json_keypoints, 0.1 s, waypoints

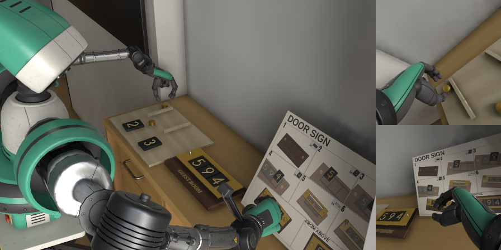R 454 -300 931, 26 76 -59, 97 -20 16, 13, tips 15 33 125, 24 61 125, 6 61 125, -10 40 66, -21 39 60. L 597 454 868, -2 2 -100, -100 9 2, 39, tips 15 -20 124, 24 -73 126, 6 -74 125, -10 -40 66, -22 -39 59. Base. Camera -96 -971 1701, 41 75 -52, 86 -51 -4
{"right": {"points": [422.5, -391.1, 1001.7, 437.4, -296.2, 927.9, 469.6, -302.9, 933.4], "thumb": [15.1, 32.6, 124.9], "index": [23.5, 60.9, 125.4], "middle": [6.2, 61.0, 125.1], "ring": [-9.9, 40.1, 66.2], "little": [-21.4, 39.0, 59.8]}, "left": {"points": [599.2, 451.9, 988.2, 567.4, 456.7, 868.9, 625.9, 451.5, 867.6], "thumb": [15.0, -19.7, 124.3], "index": [23.7, -73.4, 125.6], "middle": [6.3, -73.5, 125.1], "ring": [-9.8, -39.9, 66.1], "little": [-21.6, -39.3, 59.4]}, "base": [0.0, 0.0, 0.000]}

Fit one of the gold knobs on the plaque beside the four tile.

{"right": {"points": [421.6, -391.6, 1002.0, 436.7, -296.8, 928.2, 468.6, -303.4, 933.6], "thumb": [15.3, 32.7, 124.9], "index": [23.6, 61.1, 125.5], "middle": [5.9, 60.7, 125.9], "ring": [-10.0, 41.0, 66.0], "little": [-21.5, 39.2, 59.8]}, "left": {"points": [599.2, 451.8, 973.2, 566.9, 456.7, 853.9, 626.4, 451.4, 852.6], "thumb": [14.3, -19.6, 124.2], "index": [23.6, -74.0, 125.6], "middle": [6.3, -74.2, 125.1], "little": [-21.5, -39.3, 59.2]}, "base": [-0.3, 0.1, 0.000]}
